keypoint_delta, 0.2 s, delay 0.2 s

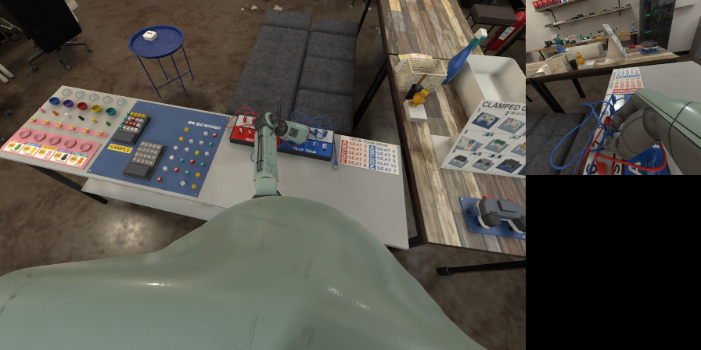R 169 774 652, 17 73 66, 92 12 -37, 2, tips 18 40 149, 22 67 151, 8 54 75, -14 52 68. Base. Camera 847, 0 88 47, 100 0 0

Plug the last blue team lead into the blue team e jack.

R501500516505504494496504497t504523492i504477491m500500500r500500499 B500500500
